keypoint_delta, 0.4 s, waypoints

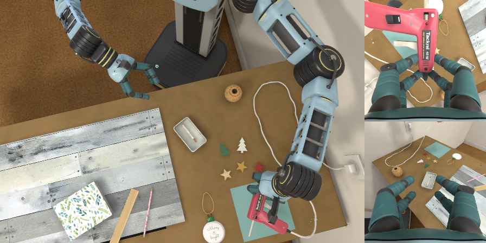R -108 825 245, 72 53 -44, -52 -1 -85, 40, tips 19 -28 131, 19 28 131, -19 28 131, -19 -28 131. L 234 823 -60, -7 99 -15, -94 -2 34, 26, tips 19 23 130, 19 -19 130, -19 -12 130, -19 14 130. Camera 1085, 0 99 17, 100 0 0

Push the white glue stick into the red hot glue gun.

R500500500498500497502501504i500500500m500500500r500500500 L498646473530501484507500517t500480492i500535478m500520491r500477489
